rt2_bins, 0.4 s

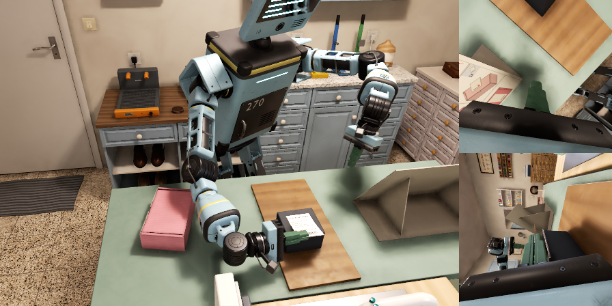R 628 -329 108, 39 92 -3, 25 -13 -96, 0. L 542 11 165, 0 -26 -96, -100 1 0, 0. Base. Camera 1012 -928 870, -63 52 -57, 62 78 2

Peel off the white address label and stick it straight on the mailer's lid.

0 120 133 157 117 106 129 252 128 128 128 128 128 128 255 128 128 128
